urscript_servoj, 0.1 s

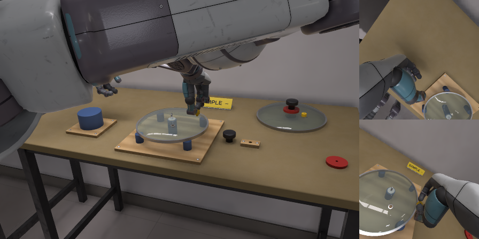R joints -43 119 54 119 49 -58 83, 706 -291 120, 0 0 -100, 99 -15 0, 3, tips 24 41 134, 27 72 136, 8 56 79. L joints 116 36 -95 80 106 -76 116, 811 69 153, -22 -79 -57, -15 -55 82, 43, tips 21 -27 153, 30 -89 155, 6 -90 154. Torso joints 434. Camera -171 -568 525, 85 33 -42, 34 -94 -5
servoj([-0.7482, 2.0851, 0.9392, 2.0766, 0.8614, -1.0083, 1.4400]) # right
rq_move(249) # right
set_thumb([0.024, 0.041, 0.134]) # right
set_index([0.027, 0.072, 0.136]) # right
set_middle([0.008, 0.056, 0.079]) # right
servoj([2.0273, 0.6317, -1.6600, 1.3970, 1.8581, -1.3182, 2.0173]) # left
rq_move(163) # left
set_thumb([0.021, -0.027, 0.153]) # left
set_index([0.030, -0.089, 0.155]) # left
set_middle([0.006, -0.090, 0.154]) # left
set_torso([0.434])

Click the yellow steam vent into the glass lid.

servoj([-0.8048, 2.1678, 0.9851, 2.1105, 0.8314, -1.1011, 1.5763]) # right
rq_move(254) # right
set_thumb([0.025, 0.049, 0.130]) # right
set_index([0.028, 0.064, 0.132]) # right
set_middle([0.009, 0.056, 0.079]) # right
servoj([2.0224, 0.6305, -1.6618, 1.3953, 1.8572, -1.3147, 2.0163]) # left
rq_move(164) # left
set_thumb([0.022, -0.027, 0.153]) # left
set_middle([0.006, -0.091, 0.154]) # left
set_torso([0.436])
